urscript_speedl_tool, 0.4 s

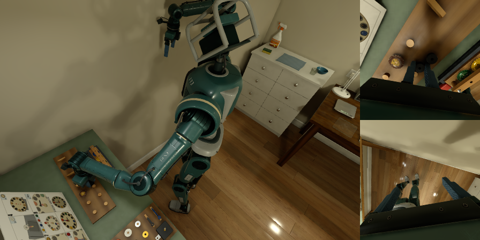R -1 536 1051, -7 100 5, 29 -2 96, 110. L -338 936 404, 0 100 1, 34 0 94, 23. Base. Camera 1810, 8 73 68, 99 -11 0

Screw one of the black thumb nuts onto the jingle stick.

speedl(in_tool([0.000, 0.000, 0.000, 0.00, 0.00, 0.00]), a=5) # right
rq_move(0) # right
speedl(in_tool([-0.002, 0.002, -0.102, 0.00, 0.00, -0.27]), a=5) # left
rq_move(215) # left
set_base([0.000, 0.000, 0.000])
